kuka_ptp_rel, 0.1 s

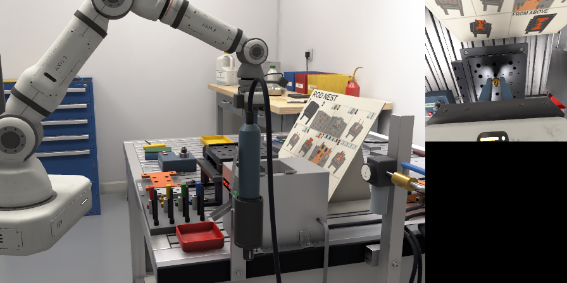R joints -19 32 84 0 64 -1, 619 193 957, 0 0 -100, 34 -94 0, 17. Torso joints 419. Camera 627 -976 1190, -9 97 -21, 100 9 -1

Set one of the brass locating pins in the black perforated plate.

PTP_REL {A1 -0.01, A2 0.04, A3 0.01, A4 0.00, A5 -0.07, A6 0.01}
GRIP(0.0)
